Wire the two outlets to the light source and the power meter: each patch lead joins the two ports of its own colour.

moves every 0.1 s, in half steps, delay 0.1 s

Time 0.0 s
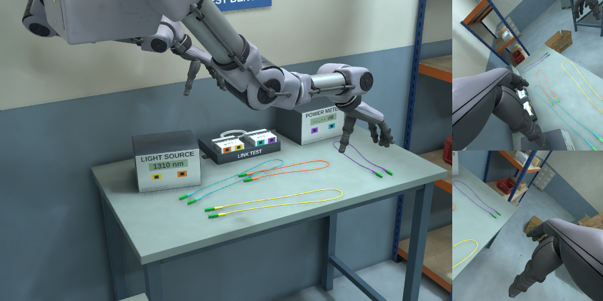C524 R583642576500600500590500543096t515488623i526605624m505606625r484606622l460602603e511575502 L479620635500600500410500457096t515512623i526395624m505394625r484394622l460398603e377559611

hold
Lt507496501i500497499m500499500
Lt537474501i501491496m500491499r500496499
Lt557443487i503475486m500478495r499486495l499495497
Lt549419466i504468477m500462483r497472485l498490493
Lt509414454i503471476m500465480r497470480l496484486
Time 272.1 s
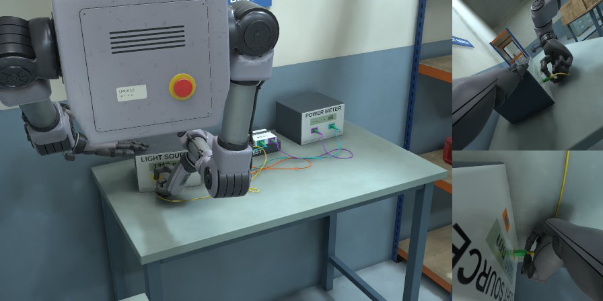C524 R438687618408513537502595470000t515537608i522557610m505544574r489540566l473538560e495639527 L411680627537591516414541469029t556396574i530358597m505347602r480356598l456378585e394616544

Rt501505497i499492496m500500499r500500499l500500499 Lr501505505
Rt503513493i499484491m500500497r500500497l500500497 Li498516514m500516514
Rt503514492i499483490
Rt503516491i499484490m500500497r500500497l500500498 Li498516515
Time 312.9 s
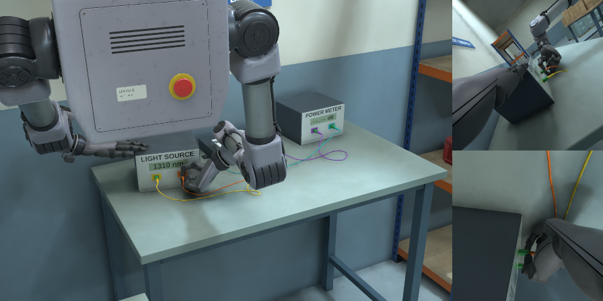C524 R457686624404503526496597475000t515538607i522555610m505544568r489540560l473538555e517639537 L411680627539591517415542469030t556396574i530356597m505346602r480356598l456378585e393616544

Ri498475480m500500497l500501498
Rm500500497r500501498l500501498 Li498517515
hold
R500500494 Li498518515
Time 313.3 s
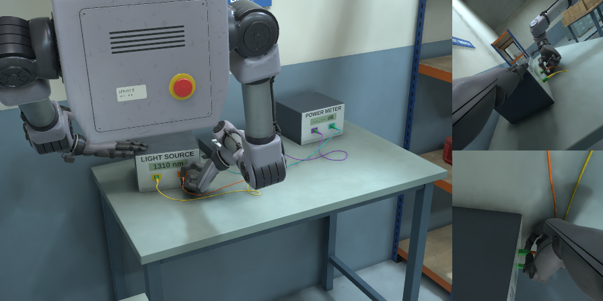C524 R457687624404503526496597474000t513540607i522555610m505544564r488541557l472539552e517639537 L411680627539591517415542469030t556396574i530356597m505346602r480356598l456378585e393616544

R500496496m500501499r500502499l500501499
R500494498
R500492502
R498490506 Li498518516m500519517
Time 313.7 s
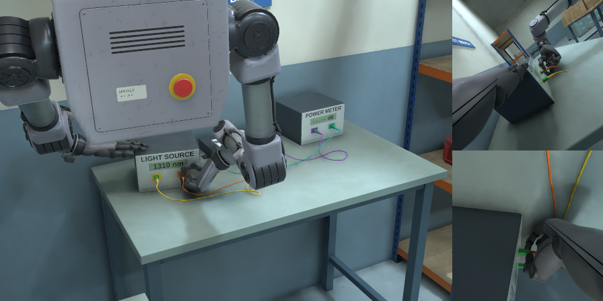C524 R457686624404504526496596474000t513541607i522556610m505545563r488543556l472540551e517639538 L411680627539591517415542469029t556396574i530357596m505346602r480356598l456378585e393616544

R497488510
R497486514
R497486516 Lm500519517r501509509
R497488516
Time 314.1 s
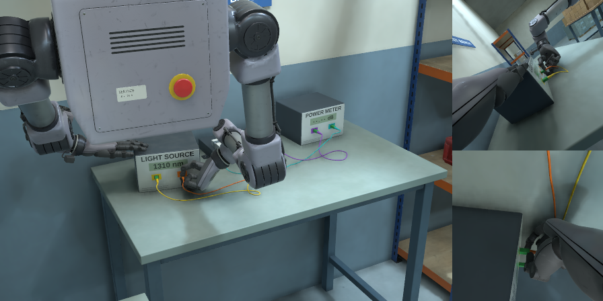C524 R457686625404504526497596473000t513542606i522557611m505545563r488543556l472541551e517638538 L411680627539591516415542468030t556396574i530356596m505346601r480355597l456378585e393616544

hold
hold
R495488516506500496500
R495486518506500492500 Lm500520517
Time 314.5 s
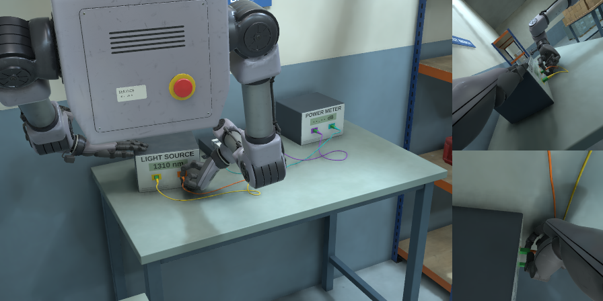C524 R457686625404504526497596473000t512543606i522557611m505545563r488543556l472541551e517638539 L411680627539591516415542468030t556396574i530357596m505346601r480355597l456378585e393616544

R495486518506500492500 Li497519517
R495484520506500494500
Rt508519487i498472478
R497484520
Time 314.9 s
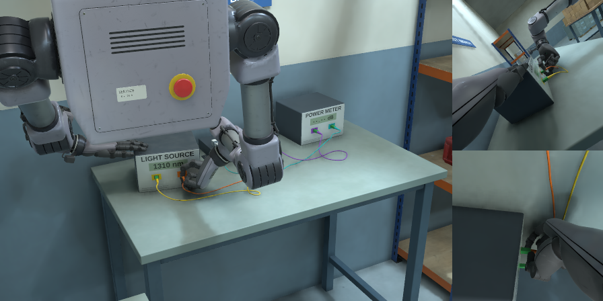C524 R457685625404509526502596474000t512544605i522558611m505545563r488543556l472541551e515638539 L411680627539591516415542468030t556396574i530357597m505346601r480355597l456378585e393616544

hold
Lm500520518
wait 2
R500494506504500500500
R502500494502500500500
R503500490500500500500
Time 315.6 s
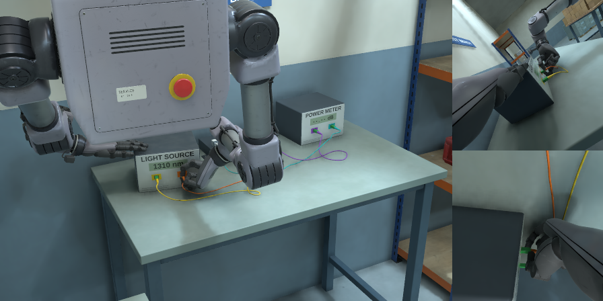C524 R457685625404508526501597474000t512545605i522559611m505545563r488543556l472541551e515639538 L411680627539591516415542468030t556396574i530357597m505346602r480355597l456378585e393616544

R503500488
Li497520517
Lm500521518r501508509
hold
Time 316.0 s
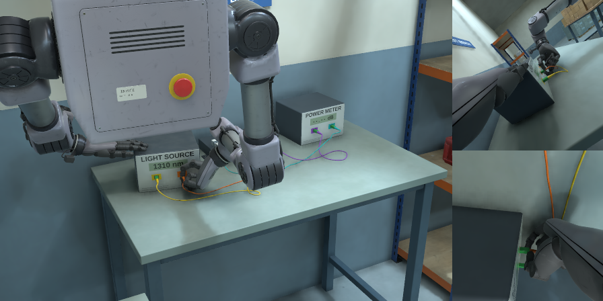C524 R457685625404508526501597474000t513544605i522558611m505545563r488543556l472541551e515639537 L411680627539591517415542469030t556396574i530357597m505346602r480356598l456378585e393616544

hold
R503502488500500500500 Lr501509509
R505502486 Lr501509510
hold
Lm500520517r501510510
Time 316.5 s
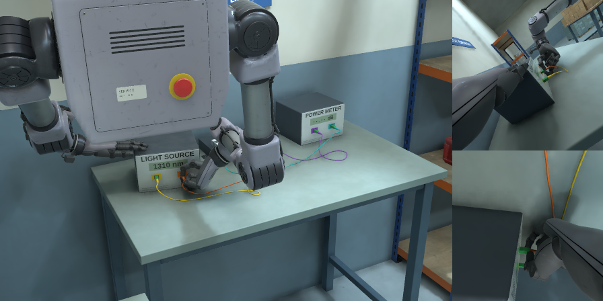C524 R457685624404508526501597474000t513544606i522558611m505545563r488543556l472541551e516639537 L411680627539590517415543469029t556396574i530357597m505347602r480356598l456378585e393616544

Lr501508508
Lr502512511
R503502488 Lr501510509
R503502490500500500500 Lr501508508
